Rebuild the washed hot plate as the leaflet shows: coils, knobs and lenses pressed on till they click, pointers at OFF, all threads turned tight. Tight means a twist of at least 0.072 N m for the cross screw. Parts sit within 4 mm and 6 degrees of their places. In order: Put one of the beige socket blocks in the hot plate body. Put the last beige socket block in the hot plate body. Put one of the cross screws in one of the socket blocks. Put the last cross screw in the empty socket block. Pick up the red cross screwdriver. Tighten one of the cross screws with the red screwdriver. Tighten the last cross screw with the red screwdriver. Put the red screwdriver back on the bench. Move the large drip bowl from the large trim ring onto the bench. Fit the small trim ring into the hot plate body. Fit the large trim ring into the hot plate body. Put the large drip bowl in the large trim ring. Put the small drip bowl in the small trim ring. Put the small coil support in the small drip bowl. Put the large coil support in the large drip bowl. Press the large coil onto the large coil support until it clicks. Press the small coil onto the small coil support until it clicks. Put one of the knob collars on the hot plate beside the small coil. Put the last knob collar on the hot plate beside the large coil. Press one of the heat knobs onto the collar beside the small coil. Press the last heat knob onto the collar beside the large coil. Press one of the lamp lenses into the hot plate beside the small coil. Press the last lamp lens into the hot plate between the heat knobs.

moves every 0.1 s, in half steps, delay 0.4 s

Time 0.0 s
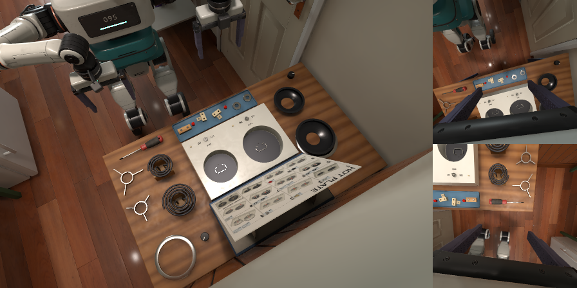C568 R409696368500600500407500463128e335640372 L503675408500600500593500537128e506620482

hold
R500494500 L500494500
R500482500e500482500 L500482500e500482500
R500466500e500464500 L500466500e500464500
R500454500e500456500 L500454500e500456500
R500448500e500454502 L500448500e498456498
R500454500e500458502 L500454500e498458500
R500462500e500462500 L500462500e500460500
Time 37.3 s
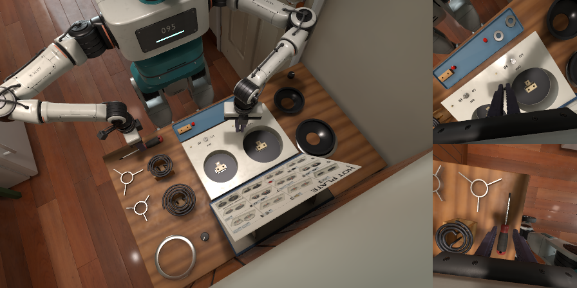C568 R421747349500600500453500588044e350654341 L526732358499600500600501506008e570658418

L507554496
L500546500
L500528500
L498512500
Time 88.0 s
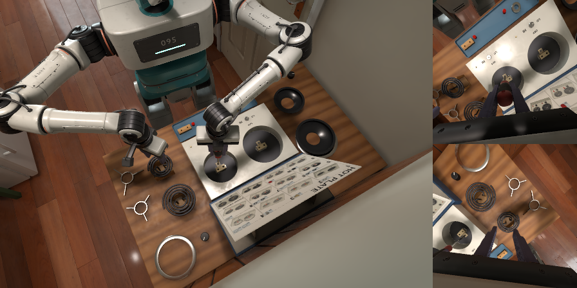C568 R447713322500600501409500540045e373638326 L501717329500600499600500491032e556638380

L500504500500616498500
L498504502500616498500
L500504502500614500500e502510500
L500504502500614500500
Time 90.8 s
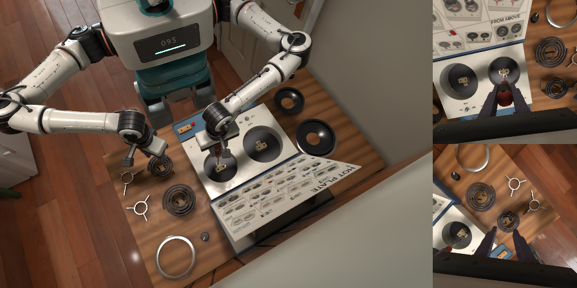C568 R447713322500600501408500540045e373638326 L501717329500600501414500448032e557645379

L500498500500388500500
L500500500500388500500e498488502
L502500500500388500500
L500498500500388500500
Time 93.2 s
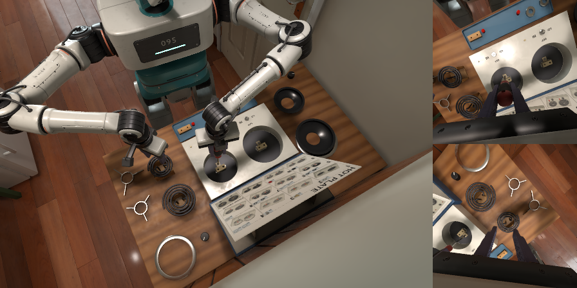C568 R447713322500600501408500540045e373638326 L501717329500600499599500512032e555637380

L500504500500616500500e499512496
L500504500500616500500
L500504500500616500500
L500504502500614500500e502514498
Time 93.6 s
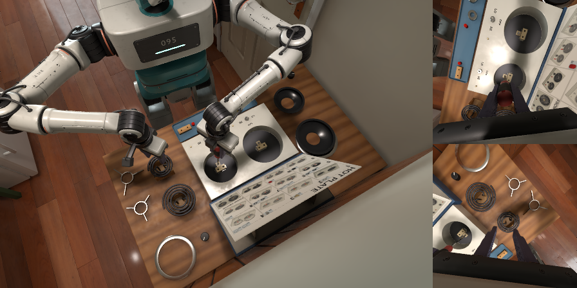C568 R447713322500600501409500540045e373638326 L501717329499600499574500433032e556640380

L500504502500614500500
L500504502500616500500e502510500
L500504500500616500500
L500504500500616500500e500510498
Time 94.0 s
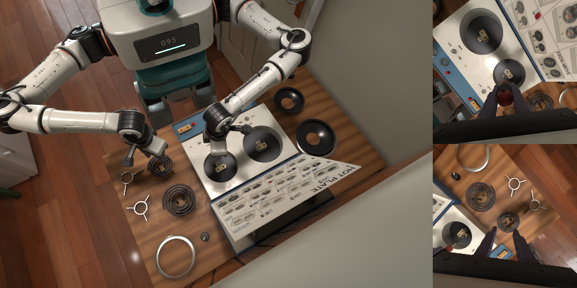C568 R447713322500600501409500540045e373638326 L501717329499600500497500400032e557643380

L500504502500616500500
L502504502500616500500e500508498
L502504500500614500500
L502504500500606500500
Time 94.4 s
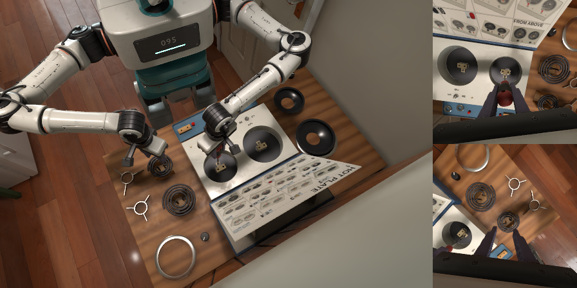C568 R447713322500600501409500540045e373638326 L501717329500600501416500446032e557645379

L502504500500568500500
L500504500500526500500
hold
hold
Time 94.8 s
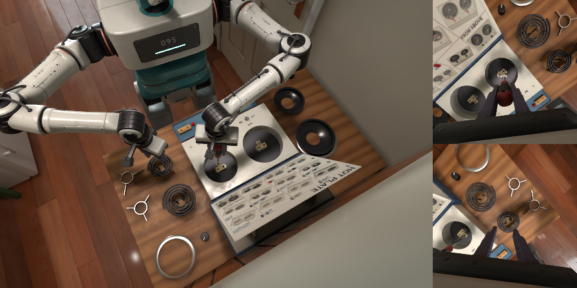C568 R447713322500600501408500540045e373638326 L501717329501600500402500518032e557646379

L500498500500496500500
L500494500500486500500e500490502
L500494500500448502500
L500496500500408502500
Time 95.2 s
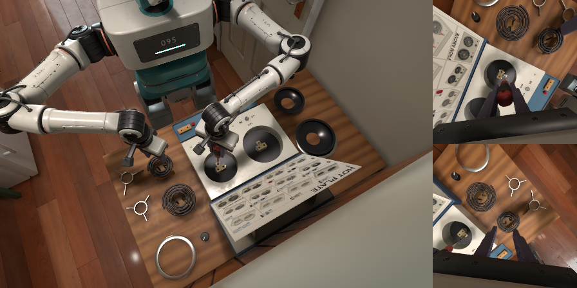C568 R447713322500600501409500540045e373638326 L501717329501600500411501546032e557647379

L500500500500392500500e498490500
L500500500500390500500
L500498500500388500500
L500498500500388500500e498488500
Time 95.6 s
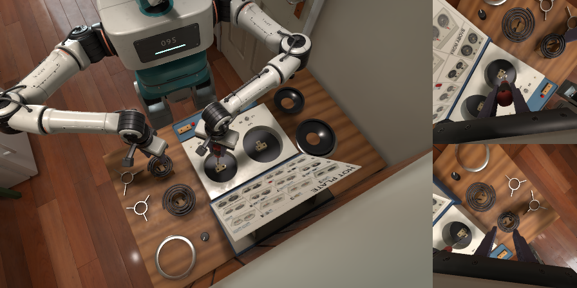C568 R447713322500600501409500540045e373638326 L501717329500600501402500520032e557646379

L500500498500388500500
L498500500500388500500e498488500
L500500500500388500500
L500498498500388500500e496486501
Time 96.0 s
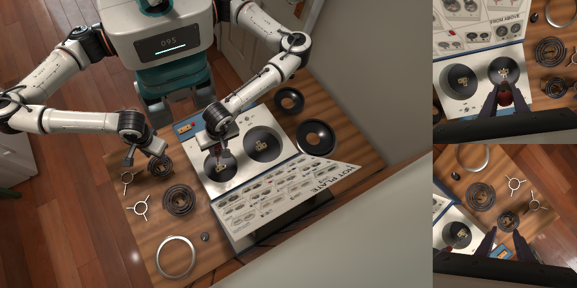C568 R447713322500600501409500540045e373638326 L501717329500600501414500448032e557645380

L500500500500386500500
L500500500500388500500
L500500500500388500500e496486501
L502500500500388502500
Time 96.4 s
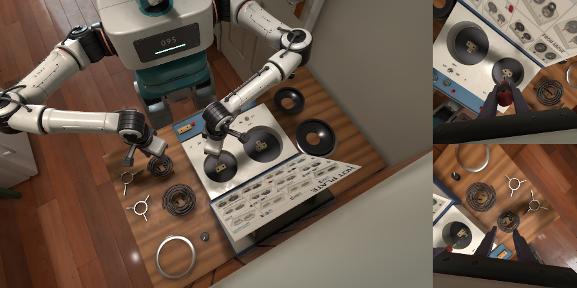C568 R447713322500600501409500540045e373638326 L501717329500600500483500402032e557642380

L500498500500388502500e498486502
L500498500500388500500
L500500500500388500500e492482500
L500500500500388500500
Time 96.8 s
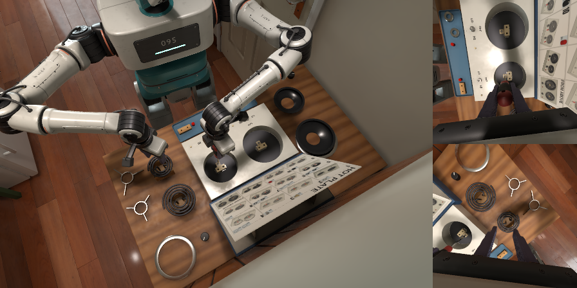C568 R447713322500600501408500540045e373638326 L501717329500600500563500423032e556640380

L500498500500388500500e494482501
L502500500500386500500
L502500500500386502500e495482503
L500502500500396502500
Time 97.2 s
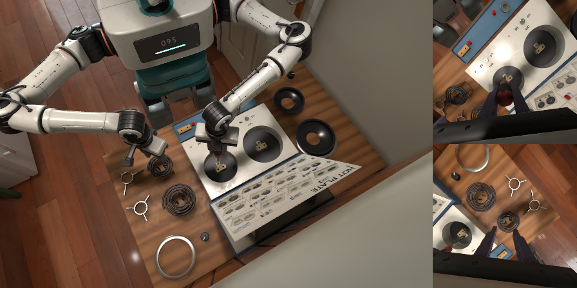C568 R447713322500600501409500540045e373638326 L501717329500600499600500497032e555636380

L500504500500436500500
L500508500500486500500
L500506500500544500500
L498504500500590500500e506512499
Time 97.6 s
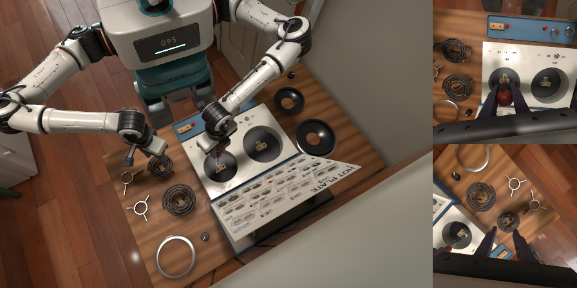C568 R447713322500600501409500540045e373638326 L502717329500600500567500574032e554633380

L500504500500612500500
L500504500500616500500
L500504500500614500500e508518500
L500504500500614500500
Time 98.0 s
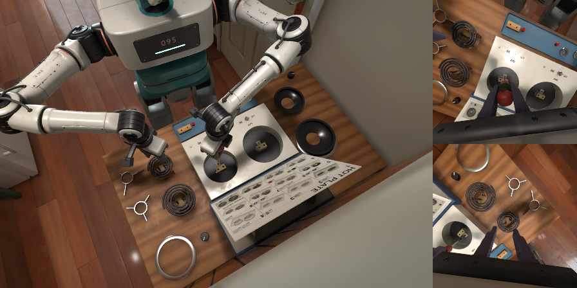C568 R447713322500600501408500540045e373638326 L501717329501600500556500583032e553633380

L500504500500616500500e506514501
L500504500500616500500
L500504500500616500500
L500504502500616500500e504514499
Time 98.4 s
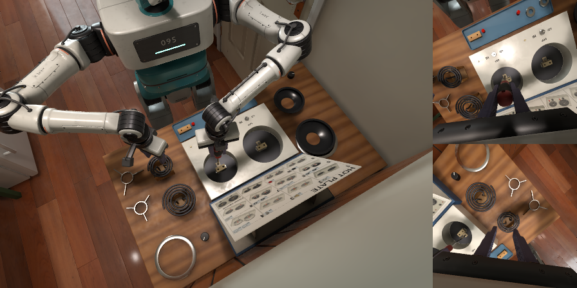C568 R447713322500600501408500540045e373638326 L501717329500600499599500513032e555636380

L500504502500616500500
L500504502500616500500
L500504500500614500500e502514498
L500504500500614500500
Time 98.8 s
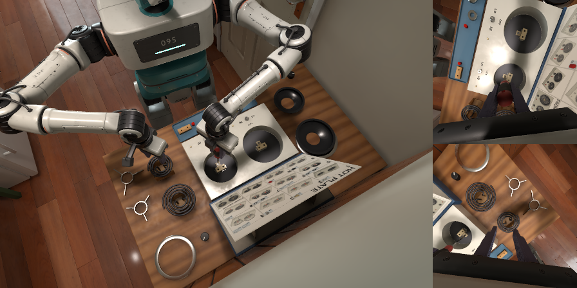C568 R447713322500600501408500540045e373638326 L501717329500600500574500433032e556640380

L500504502500616500500e502510500
L500504502500616500500
L500504500500616500500
L500504500500616500500e500508498
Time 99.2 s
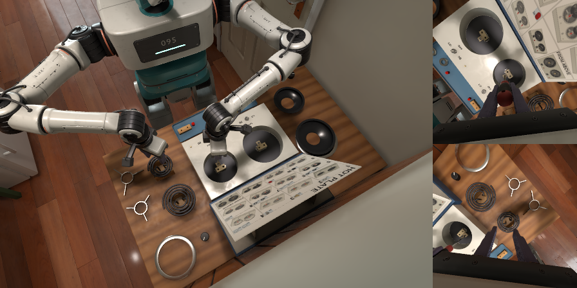C568 R447713322500600501409500540045e373638326 L501718329499600500497500400032e556642380

L502504500500616500500
L502504500500616500500
L502504500500614500500e502510500
L502504500500606500500
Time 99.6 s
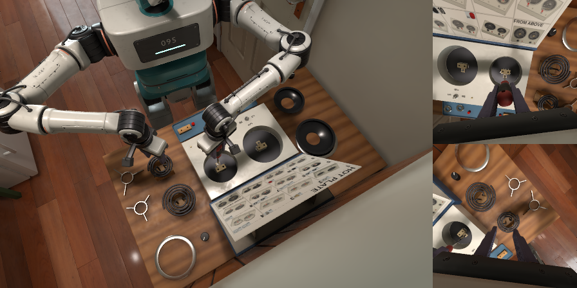C568 R447713322500600501409500540045e373638326 L501718329500600501422500437032e557645379

L500504500500568500500
hold
hold
hold
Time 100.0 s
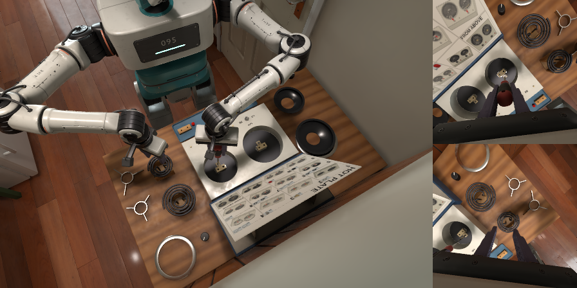C568 R447713322500600501409500540045e373638326 L501718329501600501402500519032e557646379

L500498500500498500500
L500494500500486500500
L500494500500448500500e500490502
L500496500500408500500
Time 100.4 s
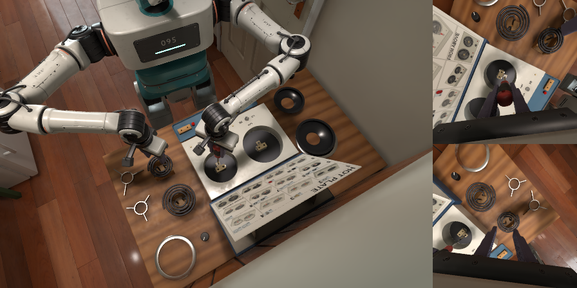C568 R447713322500600501409500540045e373638326 L501718329501600501411500546032e557647379

L500498500500392500500e500490502
L500500500500388500500
L500500500498388500500e500490502
L500500500498388500500
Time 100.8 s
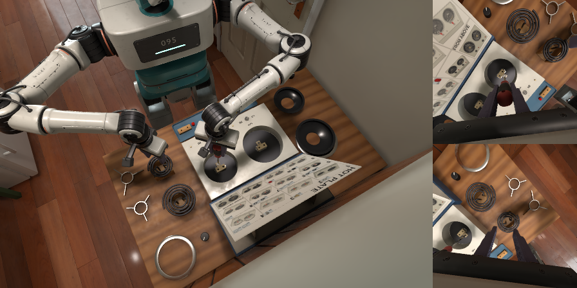C568 R447713322500600501409500540045e373638326 L501717329501600501400500510032e557646379

L500498500500388500500e498490500
L500500500500388500500
L498500498500388500500e498486502
L500500500500388500500
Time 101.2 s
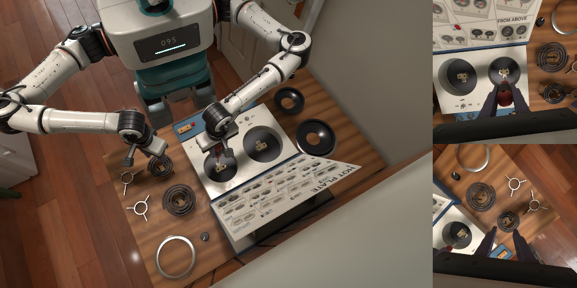C568 R447713322500600501409500540045e373638326 L501717329500600500420500440032e557644379

L500498500500388500500e498486502
L500500500500388502500
L500500500500388502500e496486501
L502500500500386500500
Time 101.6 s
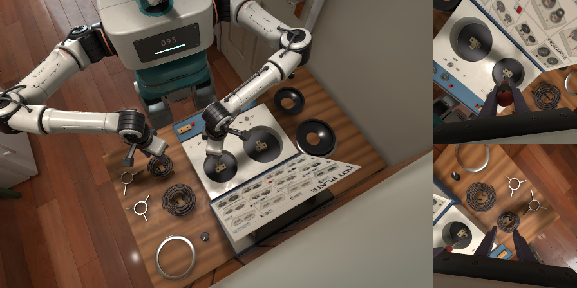C568 R447713322500600501409500540045e373638326 L501717329500600500493500400032e556642380

L500498500500388500500
L500498500500388500500e494482501
L500500500500388500500
L500500500500388500500
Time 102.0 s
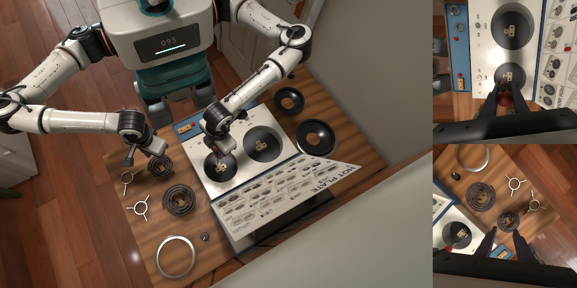C568 R447713322500600501409500540045e373638326 L501717329499600499571500430032e556639380

L500500500500388502500e494482501
L502500500500386502500
L500498500500386500500
L500500502500396500500e490480502
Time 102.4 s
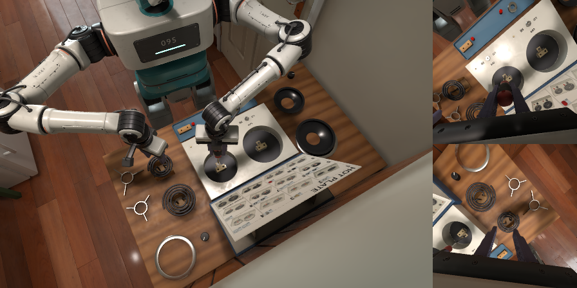C568 R447713322500600501409500540045e373638326 L501717329501600499598500518032e555636380

L500504500498436500500
L500508500500486500500
L500506500500544500500
L500504500500590500500
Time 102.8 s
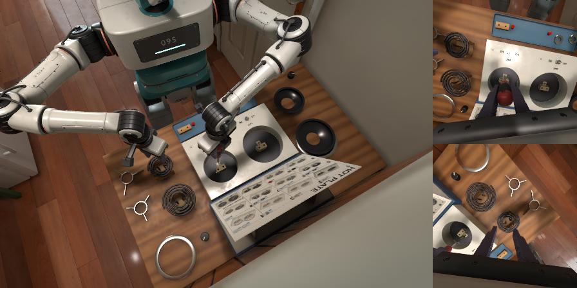C568 R447713322500600501409500540045e373638326 L501717329501600500560500580032e554633380

L500504500500612500500e508518498
L500504500500616500500
L500504500500616500500
L500504500500614500500e506516499
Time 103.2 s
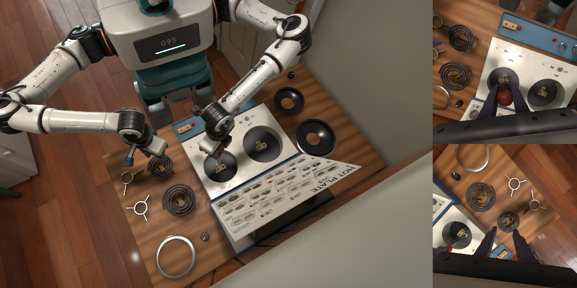C568 R447713322500600501408500540045e373638326 L501718329501600499564500577032e553632380

L500504500500614500500
L500504500500616500500
L500504500500616500500e503518497
L500504500500616500500
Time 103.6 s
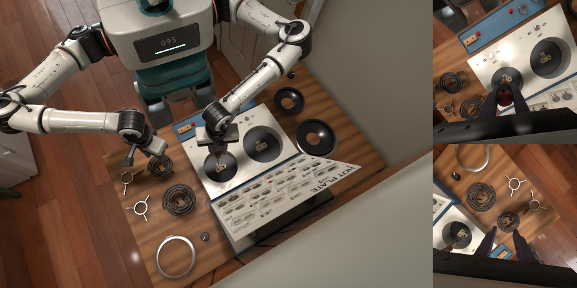C568 R447713322500600501409500540045e373638326 L501718329500600499600500502032e555636380

L500504500500616500500
L500504500500614500500e502512498
L500504500500614500500
L500504502500616500500
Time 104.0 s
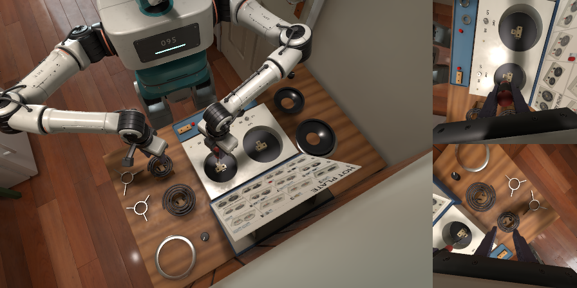C568 R447713322500600501409500540045e373638326 L501718329499600500558500418032e556640380

L500504502500616500500e502510500
L500504502500616500500
L500504502500614500500
L500504500500614500500e502510500
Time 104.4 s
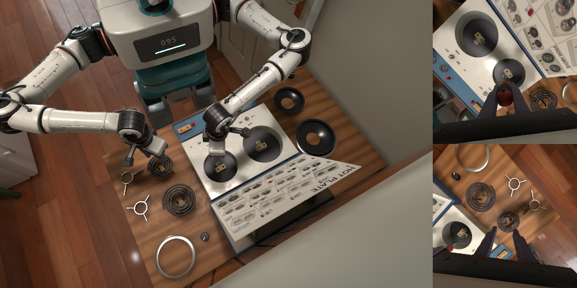C568 R447713322500600501409500540045e373638326 L501718329499600500486500401032e556642380

L502504500500616500500
L502504500500616500500
L502504500500614500500e500508498
L502504500500606500500
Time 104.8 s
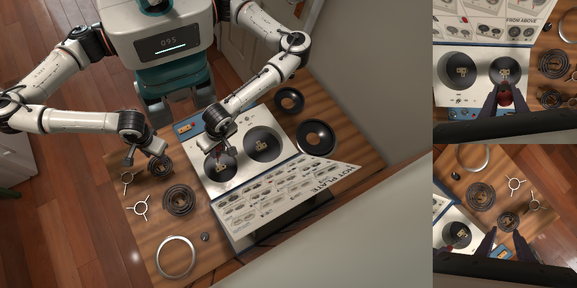C568 R447713322500600501409500540045e373638326 L501718329500600501416500446032e557644379

L500504500500568500500
hold
hold
hold
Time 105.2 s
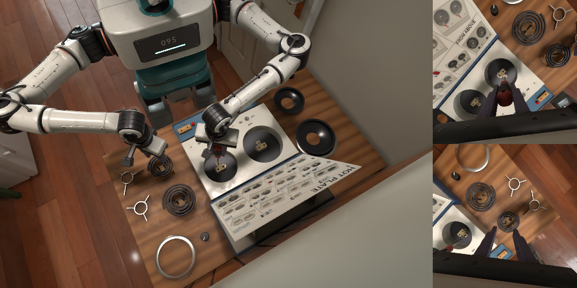C568 R447713322500600501409500540045e373638326 L501718329501600501407500537032e557646379

L500498500500498500500
L500494500500486500500
L500494500500448500500e500490502
L500496500500408500500
L500500500500392500500
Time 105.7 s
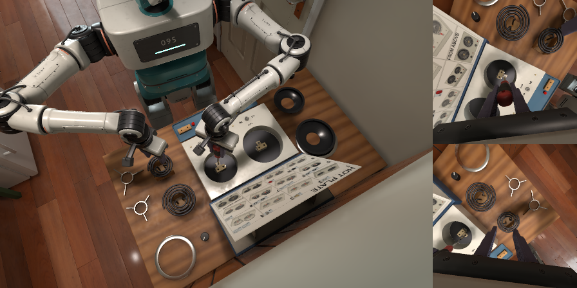C568 R447713322500600501408500540045e373638326 L501718329501600501411500546032e557647379

L500500500498388500500e500490502
L500500500498388500500
L500498500500388500500e498486502
L500500500500388500500
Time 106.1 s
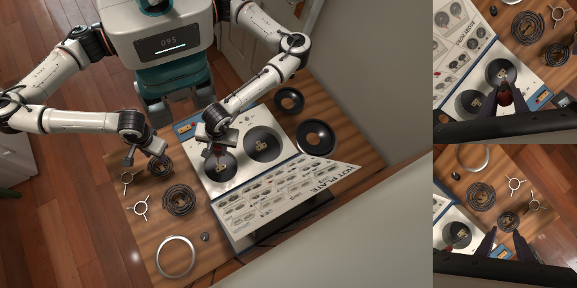C568 R447713322500600501409500540045e373638326 L501717329501600501400500510032e556645379

L498498498500388500500
L500500500500388500500e498488500
L500500500500388500500
L500500500500388502500e498486502
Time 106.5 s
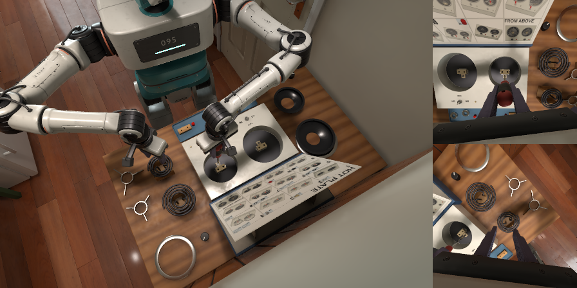C568 R447713322500600501408500540045e373638326 L501717329500600500427500431032e557643380

L500500500500388502500
L500498500500388500500
L500498500500388500500e496486501
L500500500500386500500
